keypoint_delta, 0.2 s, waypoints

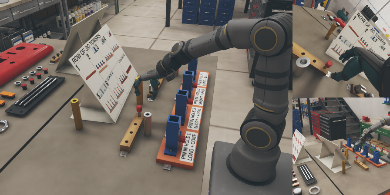R -5 521 824, -12 99 -6, -93 -9 36, 47, tips 13 9 104, 18 69 105, 4 69 105. Base. Camera 1521, 0 54 84, 100 0 0

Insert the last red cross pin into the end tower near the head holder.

R461521479526497523530508508t499500500 B500500500
